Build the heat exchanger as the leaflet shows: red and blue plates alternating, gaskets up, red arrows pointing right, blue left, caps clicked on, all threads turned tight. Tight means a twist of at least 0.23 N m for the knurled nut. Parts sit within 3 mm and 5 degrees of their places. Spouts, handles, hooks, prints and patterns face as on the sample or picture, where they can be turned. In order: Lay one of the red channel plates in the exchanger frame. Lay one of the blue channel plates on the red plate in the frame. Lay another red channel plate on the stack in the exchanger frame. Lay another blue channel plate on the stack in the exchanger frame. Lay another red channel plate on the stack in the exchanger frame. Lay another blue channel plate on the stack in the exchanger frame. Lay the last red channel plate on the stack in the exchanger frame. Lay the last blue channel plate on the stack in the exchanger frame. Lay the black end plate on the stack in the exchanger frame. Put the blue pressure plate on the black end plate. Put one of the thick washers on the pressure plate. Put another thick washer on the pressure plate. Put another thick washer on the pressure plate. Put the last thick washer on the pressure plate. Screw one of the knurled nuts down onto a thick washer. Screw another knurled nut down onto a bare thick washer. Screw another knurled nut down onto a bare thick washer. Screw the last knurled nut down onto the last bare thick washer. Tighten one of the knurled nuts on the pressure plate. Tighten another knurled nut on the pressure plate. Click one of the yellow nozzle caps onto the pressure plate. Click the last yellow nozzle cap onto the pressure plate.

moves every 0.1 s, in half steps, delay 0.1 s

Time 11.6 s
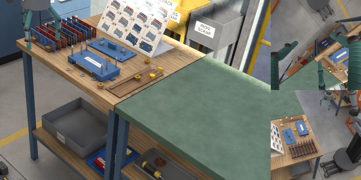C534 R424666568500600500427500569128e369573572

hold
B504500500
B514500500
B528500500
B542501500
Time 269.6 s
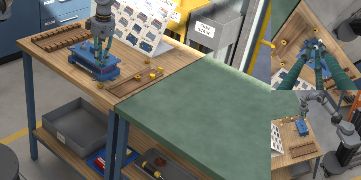C534 R482708611500600500432500427026e430606613

hold
R506504495
hold
R504504495
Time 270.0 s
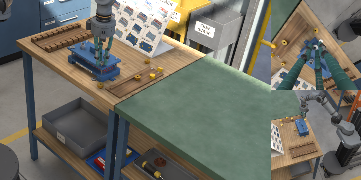C534 R482708611500600500432500427026e431607613

R502504494
R502504494
R502504494
R500504492
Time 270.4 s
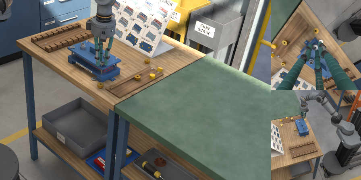C534 R482708610500600501432500427026e431607612

hold
R498504493
hold
hold
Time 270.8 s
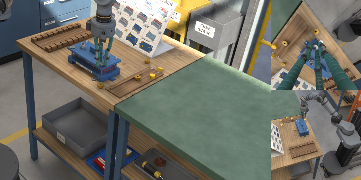C534 R482708609500600500432501427026e431607612

R497504495
hold
R497504495
R497504495
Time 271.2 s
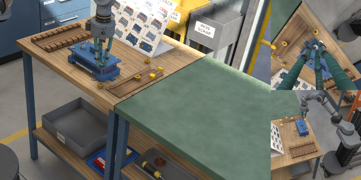C534 R482708609500600500432501427026e430607612

R495504496
hold
hold
R496504499
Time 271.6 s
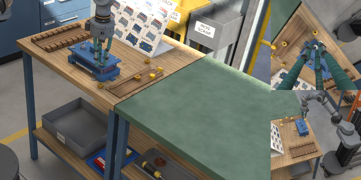C534 R482708609501600500432501427026e430606611

R494504500
R495504503
R495504503
hold
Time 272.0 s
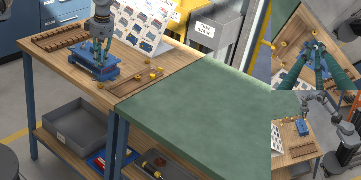C534 R481708609501600500432501427026e430606611

R497506503
R498504506
R496504505
R496506505
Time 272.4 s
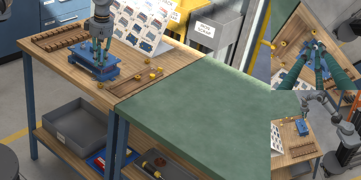C534 R481708609500600500432500427026e430605612

R498504506
hold
R500504506
hold
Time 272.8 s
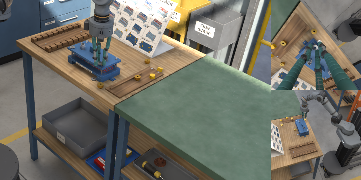C534 R480708610500600500432500427026e429605612

R503506505
hold
R505504506
R507504504
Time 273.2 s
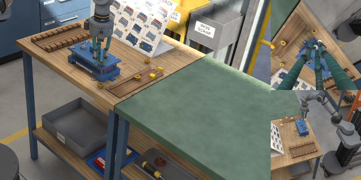C534 R480708610500600500432500427026e430605612

hold
R504504501
R504504499
R506504495
hold
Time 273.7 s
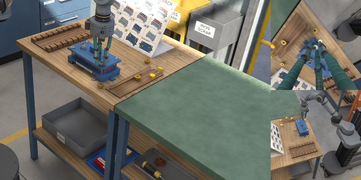C534 R481708611500600500432500427026e430606613

R502504494
R500504494500504500500
R498504493
hold
